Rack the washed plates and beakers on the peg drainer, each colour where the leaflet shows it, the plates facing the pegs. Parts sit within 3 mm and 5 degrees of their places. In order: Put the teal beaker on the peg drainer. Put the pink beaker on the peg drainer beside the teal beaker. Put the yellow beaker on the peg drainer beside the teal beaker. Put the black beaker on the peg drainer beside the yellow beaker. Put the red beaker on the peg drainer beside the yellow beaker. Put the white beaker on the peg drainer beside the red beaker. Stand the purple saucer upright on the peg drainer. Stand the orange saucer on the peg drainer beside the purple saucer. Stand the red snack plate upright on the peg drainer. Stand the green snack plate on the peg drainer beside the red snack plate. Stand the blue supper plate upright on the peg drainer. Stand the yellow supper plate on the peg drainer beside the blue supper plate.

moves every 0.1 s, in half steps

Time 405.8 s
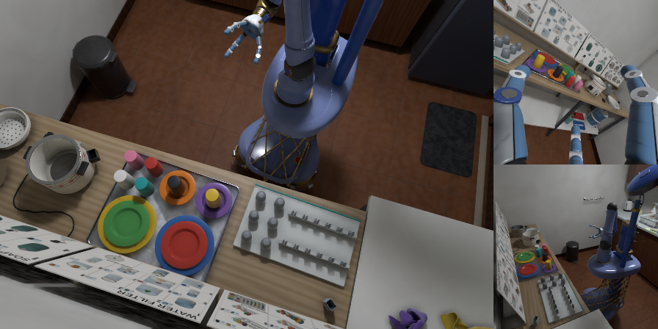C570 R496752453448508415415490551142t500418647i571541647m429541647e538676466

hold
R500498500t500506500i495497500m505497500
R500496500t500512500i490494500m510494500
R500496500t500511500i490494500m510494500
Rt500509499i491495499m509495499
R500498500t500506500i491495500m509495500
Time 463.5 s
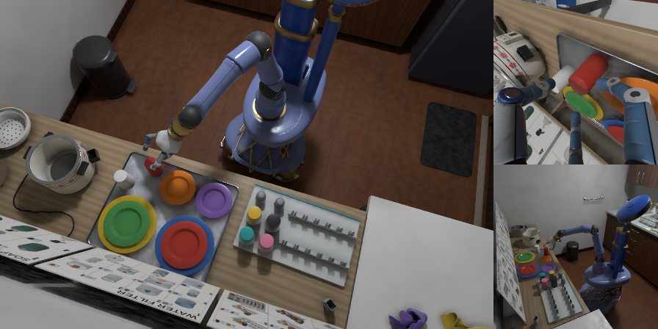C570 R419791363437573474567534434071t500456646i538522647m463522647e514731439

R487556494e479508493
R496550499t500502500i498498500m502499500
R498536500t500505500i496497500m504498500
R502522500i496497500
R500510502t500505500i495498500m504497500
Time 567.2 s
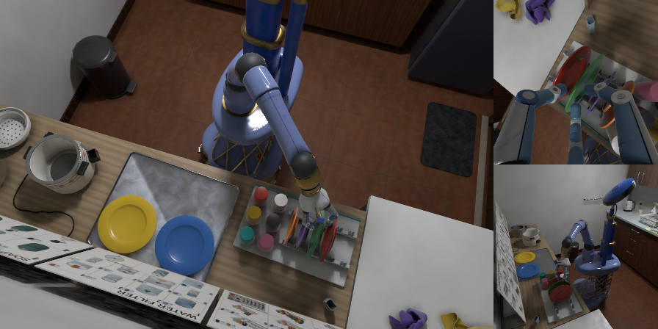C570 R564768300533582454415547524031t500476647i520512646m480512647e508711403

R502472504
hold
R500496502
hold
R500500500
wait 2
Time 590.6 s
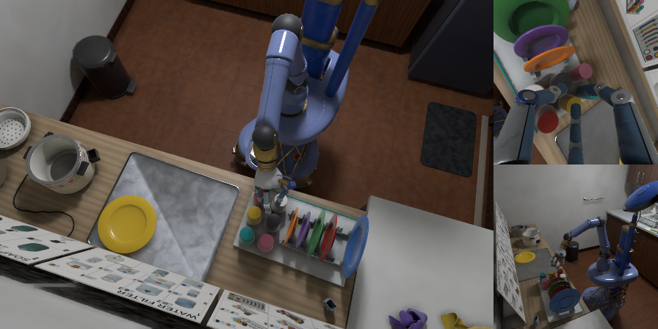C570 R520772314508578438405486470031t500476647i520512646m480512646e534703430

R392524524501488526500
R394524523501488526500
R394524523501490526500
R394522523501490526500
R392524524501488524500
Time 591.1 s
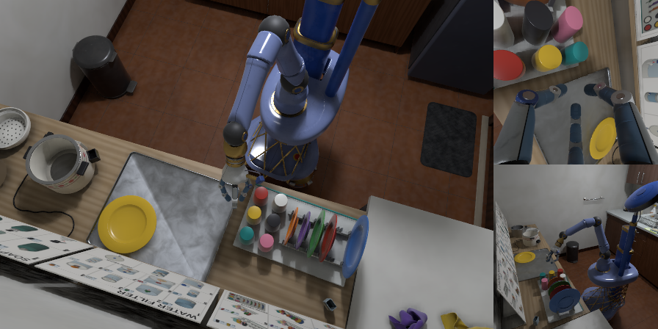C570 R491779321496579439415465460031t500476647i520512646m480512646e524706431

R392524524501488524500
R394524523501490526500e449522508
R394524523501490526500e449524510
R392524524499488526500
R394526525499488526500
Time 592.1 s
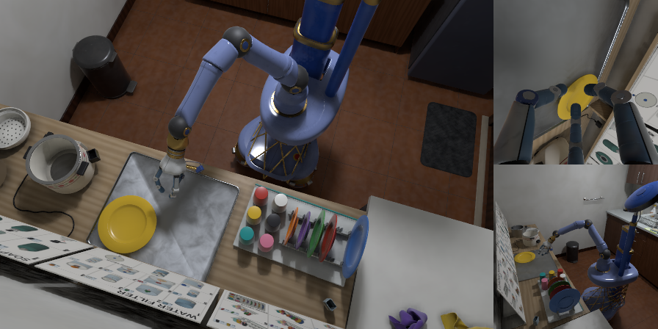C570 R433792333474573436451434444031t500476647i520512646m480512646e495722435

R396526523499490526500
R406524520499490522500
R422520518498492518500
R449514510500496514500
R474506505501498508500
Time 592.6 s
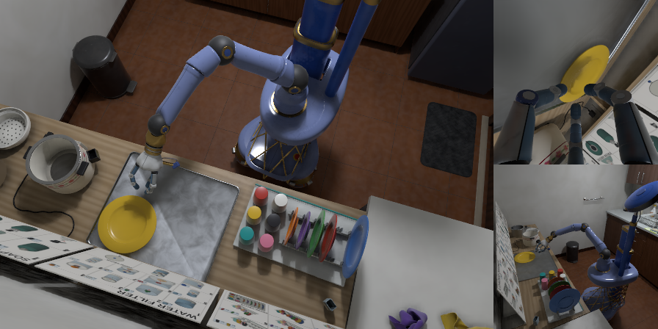C570 R410798338467567434468426441031t500476647i520512646m480512646e484735438

R490502501
hold
hold
hold
hold
R499530490492500503500
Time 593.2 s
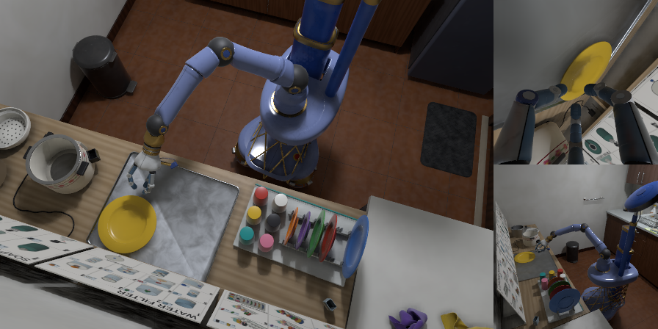C570 R408799338466567434470426440031t500476647i520512646m480512646e483736438

R498560482487500506500
R496568484489500505500
R497554488
R497530488
R492510481
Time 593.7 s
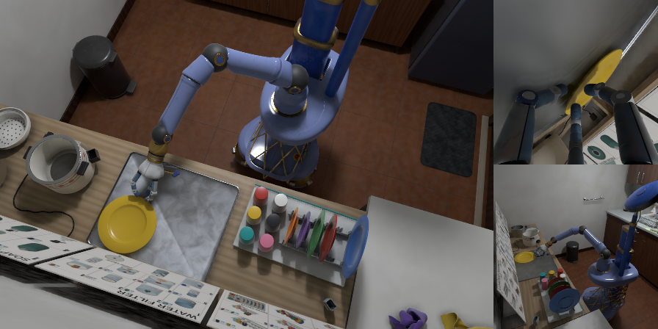C570 R407812334464561430472421446031t500477646i520512646m480512646e478744437

R476500455
R465498432t500502500i498499500m502499500
R473498447508500497500t500505500i493496500m507496500
R489496477515502492500t500499500i490494500m510494500
R497492492515502492500t500499500i495497500m505497500
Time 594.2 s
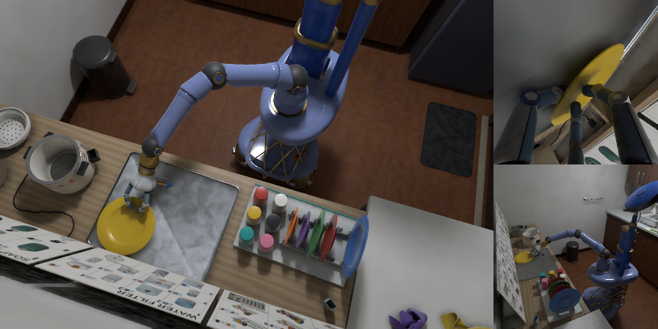C570 R402812323466566433469425441021t500480646i515509647m484509647e477751423

R500494496510500497500t500507497i492495495m507496495
R500496500506500499500t500522489i480488483m520489484
Rt500532481i469482470m530482471
Rt500528482
R500502502t500525484i475482476m525482476
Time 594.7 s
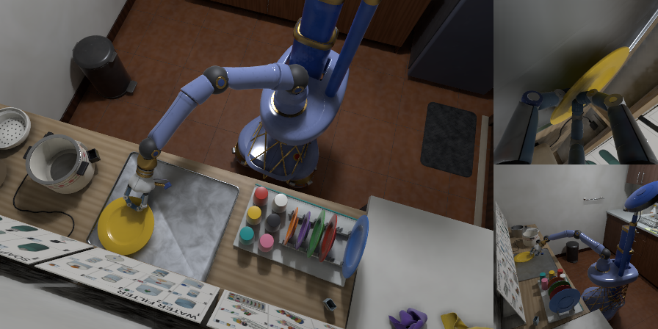C570 R402811323467570436469428438004t500487642i505507640m494507641e478751420

Rt500524485i476481477
hold
hold
Re504498487
Re511490476
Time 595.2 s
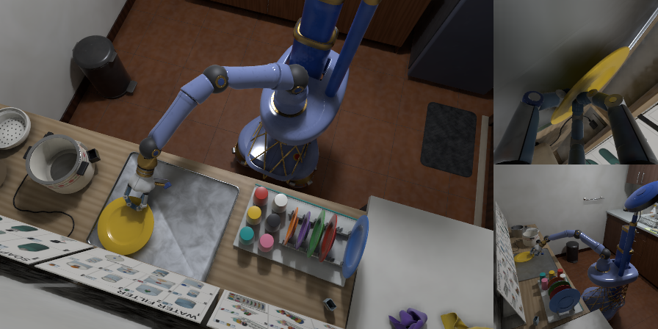C570 R402811323467569435469427439004t500488642i504508640m494507641e478751420

R502504500e516484470
R500504500504500498500e520484465
Re520486465
R502502500e520488465
R502502500e520492463
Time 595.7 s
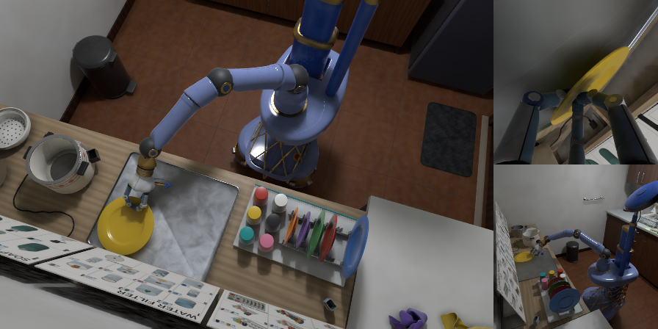C570 R401811323466568435469427439004t500488642i504508640m494507641e483746414

Re521494461
hold
hold
hold
hold
R502494502
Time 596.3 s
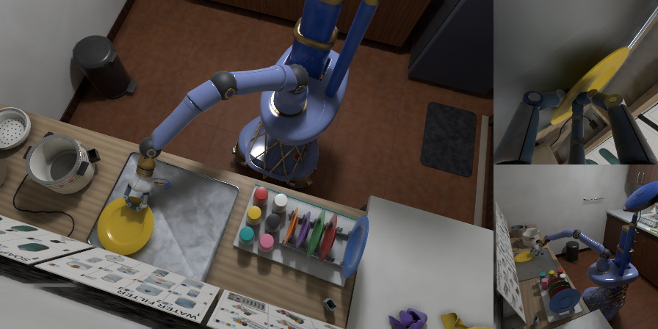C570 R402811323467569435469427439003t500488642i504508640m494507641e485745410

R503484506
R505468509
R510452513t500523484m526482476
R513430521t500524484i475482477
R515414526502500498500
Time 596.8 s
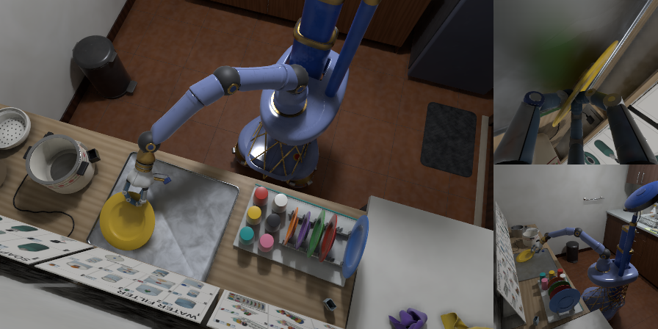C570 R403800326467570436468428438000t500490642i504505640m495505641e489738412

R528408529503502494500i475483476
R543412525505504489500m526483475
R567420518506508483500
R584434512507512477500i475483475
R596442506505514475500m527483474
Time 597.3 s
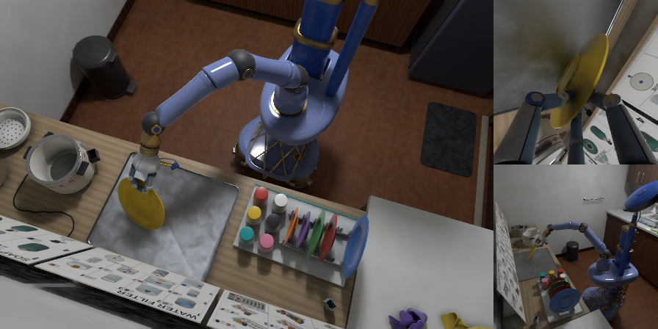C570 R417779332472576441457435438000t500492641i504505641m494505642e501723416

R601446504503514475500
R603448505503514475500
R605450503503514475500
R605452503503514475500
R605452503503514475500
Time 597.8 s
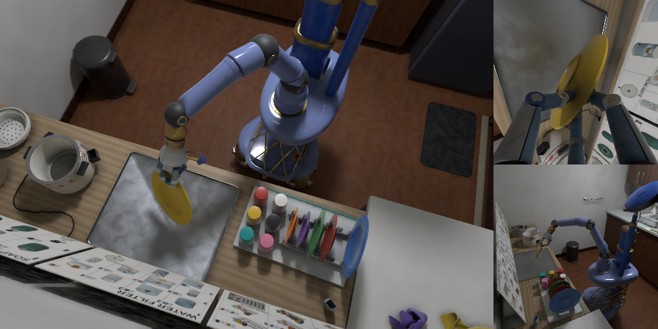C570 R442767333480581445438447443000t500492641i504505641m494505642e519710420

R605452503503514473500
R605454501503514473500
R607456501503514475500
R607456501503514475500
R607456501503514473500
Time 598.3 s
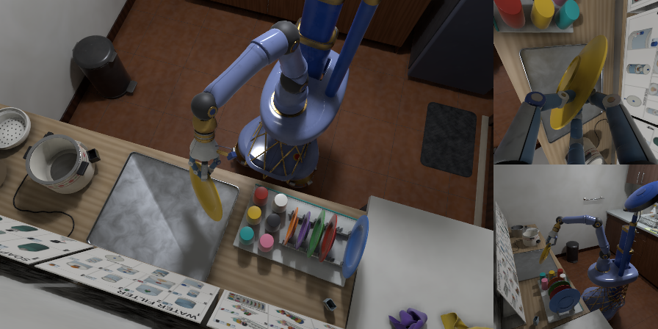C570 R473755334492586449419465453000t500492641i504505641m494505642e533704425

R605456499503514473500
R607456499503512475500
R609458499503512475500
R608460497503514475500
R606460497503514473500
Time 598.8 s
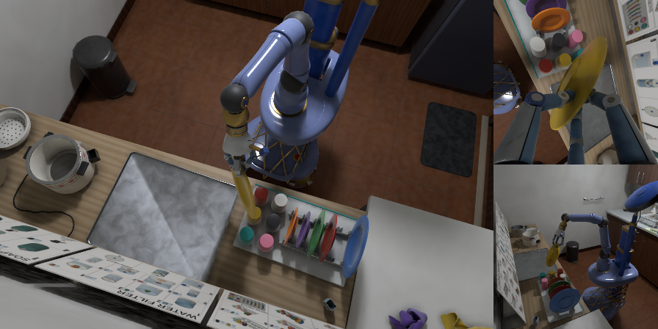C570 R499745334504587452409484463000t500492641i504505641m494505641e543701432

R608462497503514473500
R608462495503514475500
R608462495503514475500
R608464493501514476500
R608466493501514476500
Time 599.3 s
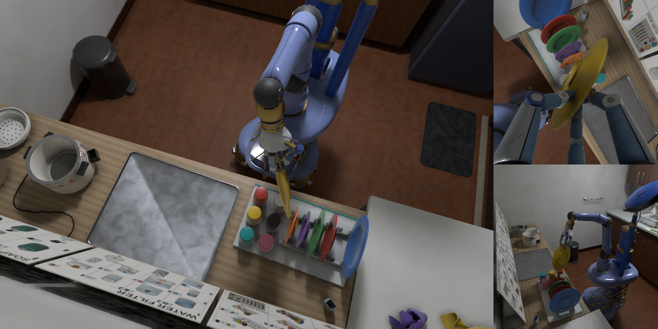C570 R531734333518586452403508477000t500491642i504505641m495505641e549700436

R608468493503514473500
R608470491503514473500
R607472489501514476500
R607474485501514476500
R607478483501514476500
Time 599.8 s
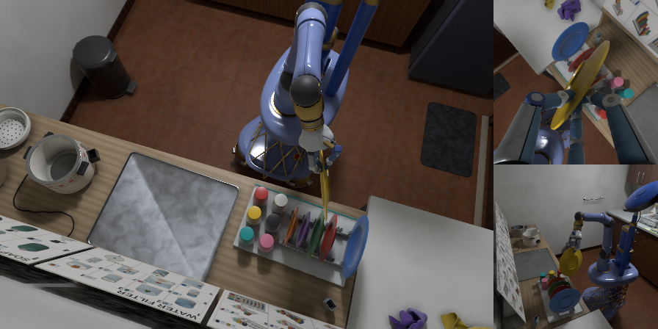C570 R558727331529582451404528490000t500491642i504505641m495505641e552700438

R608482480501514476500
R608484478501514476500
R601490473501514476500
R591496471501512478500
R569498475500510482500
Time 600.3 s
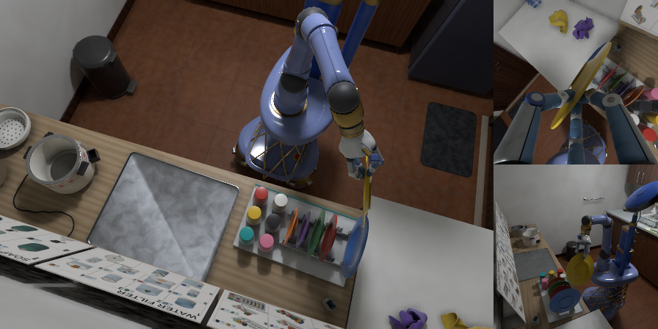C570 R589723324540576448413549504000t500491642i504505641m495504641e553700433

R546500484499506488500
R521500491
hold
hold
hold
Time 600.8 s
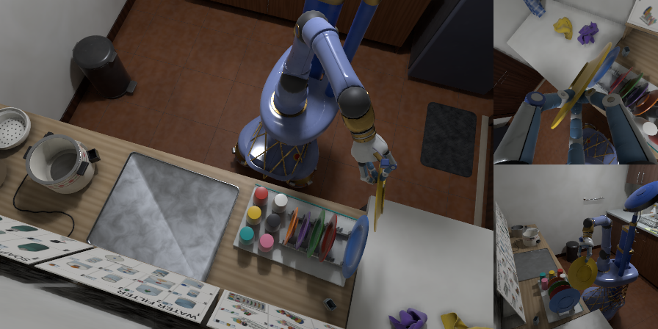C570 R595724321543573447416554506000t500491642i504505641m495504641e553701431

hold
R500500500500502504500
R500500500503506510500
R498500498508508519500
R498498496511510527500
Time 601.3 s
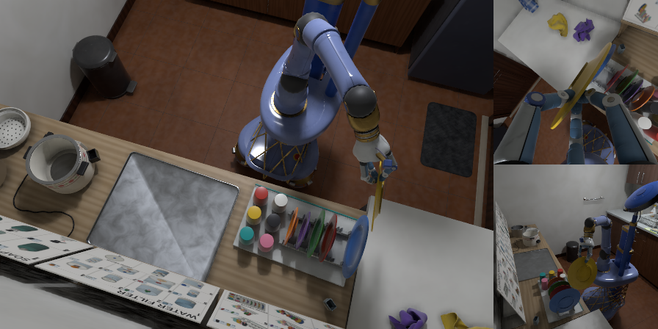C570 R595724321538576448414549510000t500491642i504505641m495504641e553701428

R497498494512512533500
R497500492510514533500
R494508487510514531500
R491520479509510525500
R488538465506506515500
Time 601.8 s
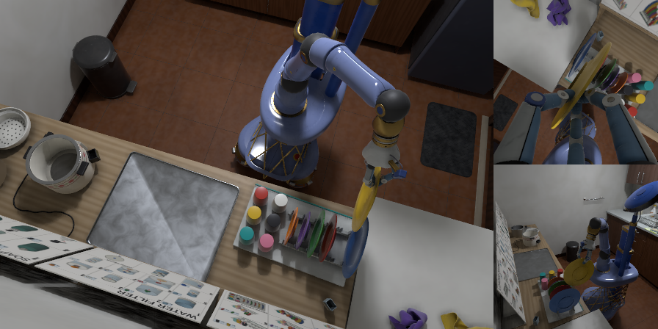C570 R593727318508589455405520524000t500491642i504504641m495504641e556706413

R482554454503504508500
R479562446500502504500
R477566444
R477568444
R477566444
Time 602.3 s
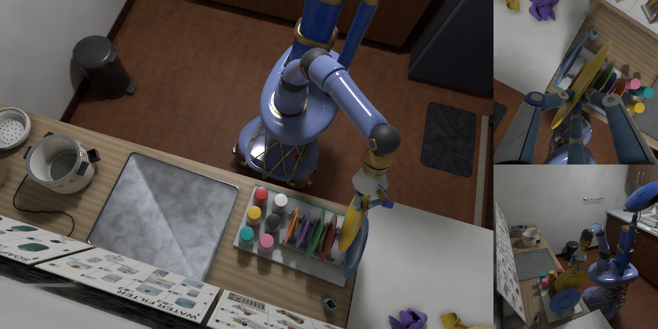C570 R588744304503590456405516526000t500491642i504504641m495504641e556710404

R479564446
R482558450
R485542462
R491526475
R495510491
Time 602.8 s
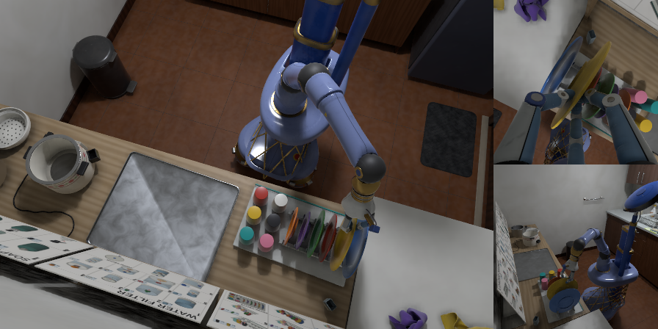C570 R583757292503590456405516526000t500491642i504504641m495504641e554715396

hold
hold
R500498500
R500498500
hold
hold
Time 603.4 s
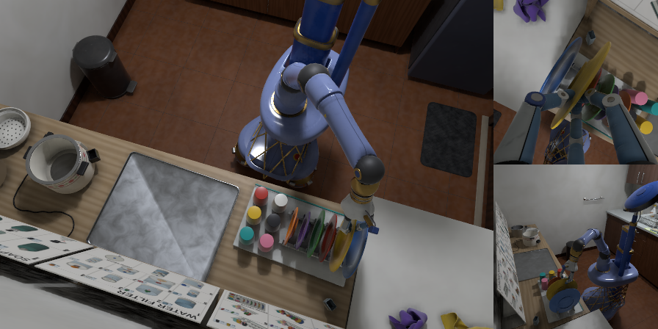C570 R583758292503590456405516526000t500491642i504504641m495504641e554715396

R500500502500498498500
R500502502
R500504502497496494500
R502506502497496492500
R500504504497496494500
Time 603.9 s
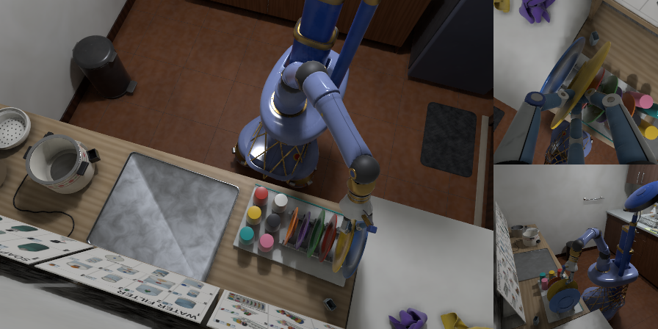C570 R584759292508589455405521523000t500491642i504504641m495504641e553714397

R500502502498496496500
R500500502
hold
hold
hold
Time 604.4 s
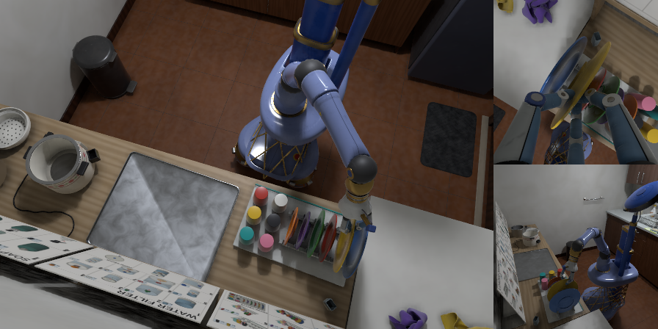C570 R584760293510588454405522522000t500491642i504504641m495504641e552713398

R500498500
R500500498500502502500
hold
R500504500500502504500
R500516500
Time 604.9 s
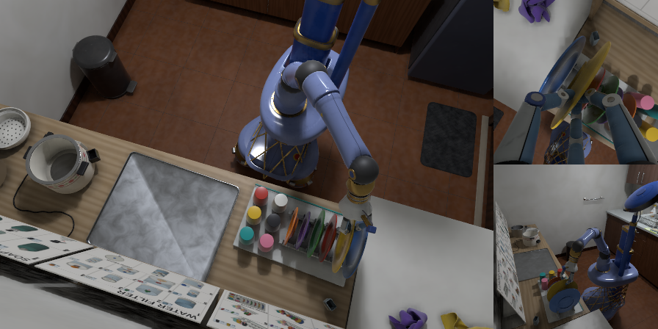C570 R584761292507589455405520523000t500491642i504504641m495504641e552714397

R500526500
R500518500
hold
R500498502
hold
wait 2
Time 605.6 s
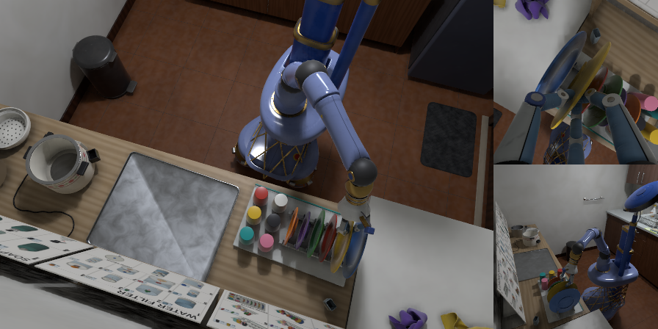C570 R584764292507589455405520523000t500491642i504504641m495504641e552713397

R493508505497500494500
R487520508497500488500
R485522508497500488500
R489520505497500492500
R494512503
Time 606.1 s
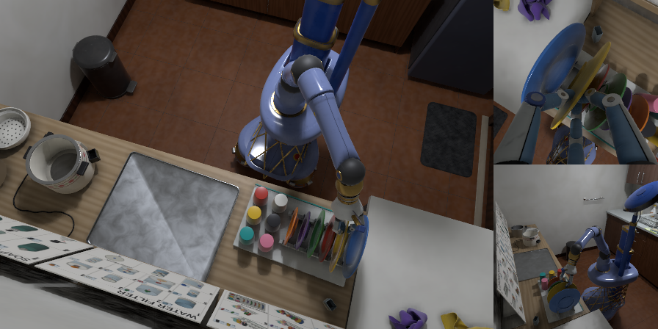C570 R581768293513587453406526523000t500491642i504504641m495504641e549711401

hold
Rm526484475
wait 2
R508506497
R515506494
R517508492
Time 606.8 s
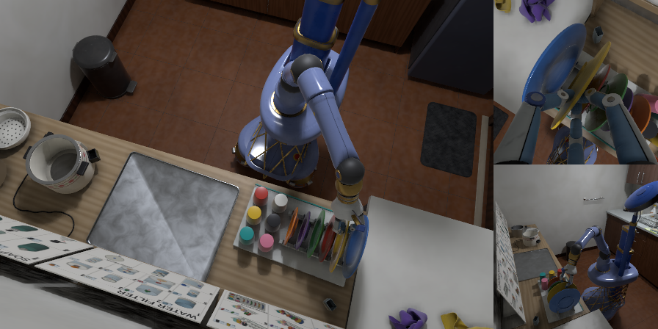C570 R582768293514587452406527522000t500490642i504504641m495504641e549712401

R515510492t500518488i480487482m521487482
R509510495t500507496i492495495m508495495
Rt500499500i500500501m500500501
Ri501501500m499501500
R500508498t500500499i501501500m498501500
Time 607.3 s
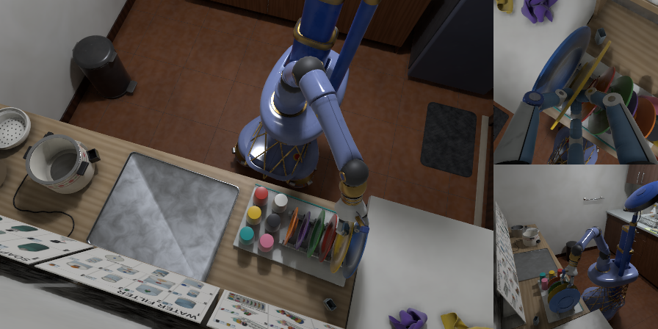C570 R584768292514587452406527522002t500488643i506504642m494504642e550712400

Rt500499499i501501499m498501499
hold
Rt500499500i501501500
hold
hold
R498498502
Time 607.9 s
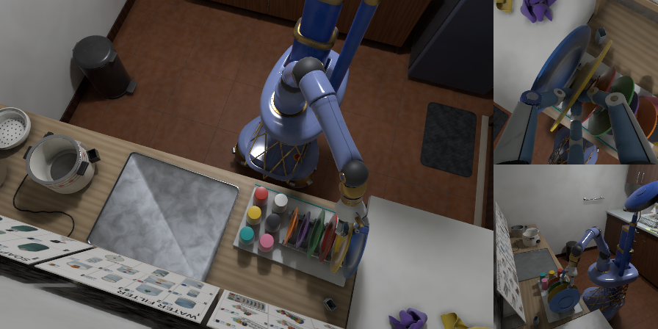C570 R584769292514587452406527522007t500486643i508506641m492506641e550712399

R499492504
R501484506
R505468509
R506452515t500497501i504502502m496502502
R506440517t500494502i508504503m492504503
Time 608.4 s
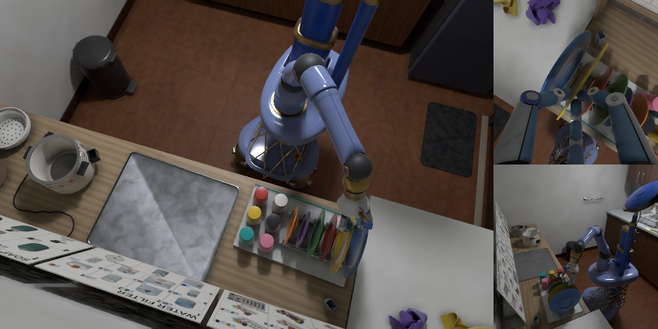C570 R585761295514587452406527522010t500484643i509507642m490507642e551711402

R506440513t500493503i510504504m491505504
R503456508t500494502i509503503m492504503
R503474506t500496502
R500488502i504502502m496502502
Ri502501501
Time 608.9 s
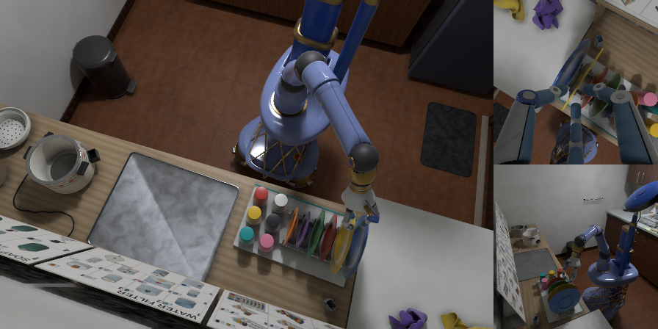C570 R586753297514587452406527522030t500477647i520511646m480512646e552710403

Rt500499500
hold
hold
R498496514t500495500i505503500m495502500
R494492533t500489500i510506500m490505500
R489486560t500485500i514508500m486508500
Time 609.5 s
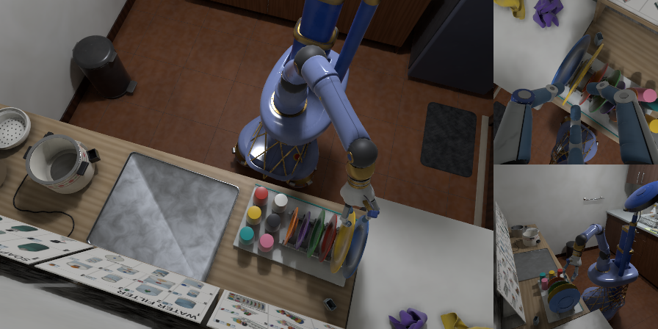C570 R585752301514587452406527522045t500469647i526515646m474515647e551708406

R484482579t500486500i513508500m487508500
R479478593t500491500
R480478597
R483480587
R486484568
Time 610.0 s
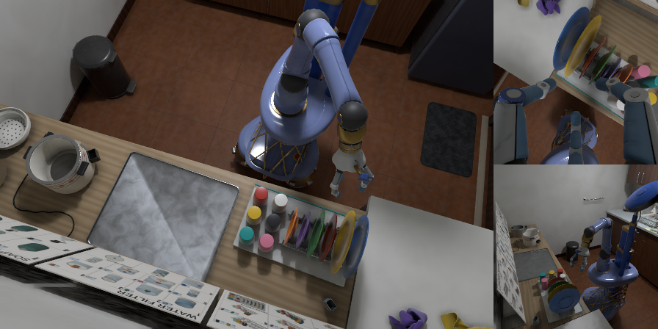C570 R580747323514586451406527522069t500457647i537521646m463521647e553701432

R491490541
R494496519
R497498506
hold
R500500500
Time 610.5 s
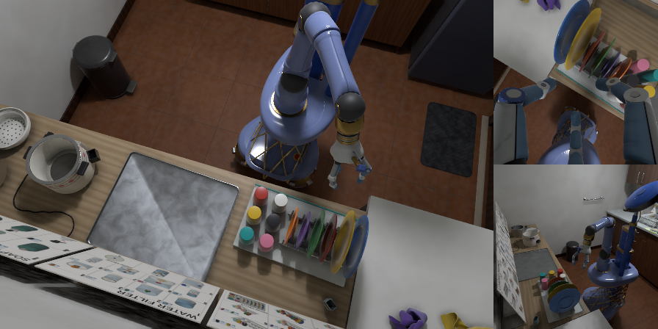C570 R579745329514587452406527522069t500457647i537522646m463522647e555700438

hold
hold
hold
hold
hold
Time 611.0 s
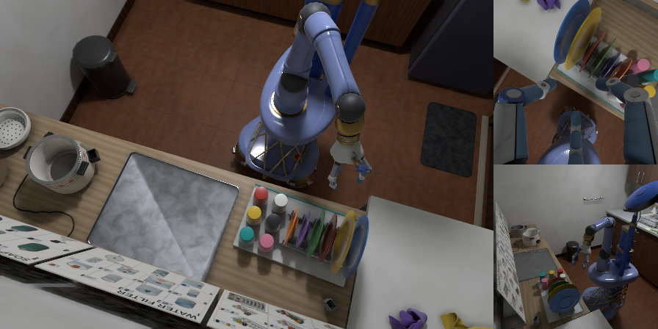C570 R579746328514587452406527523069t500457647i537522646m463522647e555700438

hold
hold
hold
hold
hold
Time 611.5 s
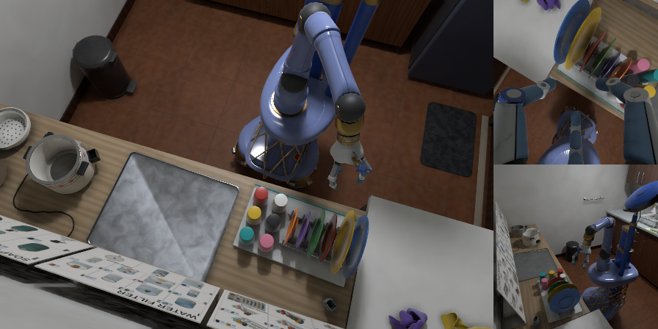C570 R579746328514587452406527523069t500457647i537522646m463522647e555700438

done
